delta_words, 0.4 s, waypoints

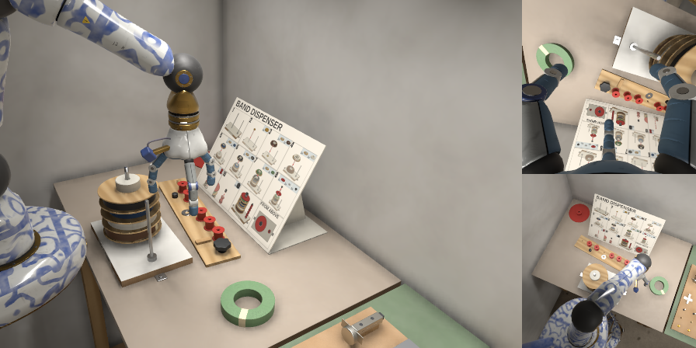R -141 464 809, -2 100 0, -35 -1 94, 128, tips 0 -72 147, 62 36 147, -62 36 147. Base. Camera 676, 2 46 89, 100 -4 0

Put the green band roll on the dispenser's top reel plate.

R right 101 down 92 near 81 cw 5 tipright 1 close 1t500501500i500500500m500500500 B500500500
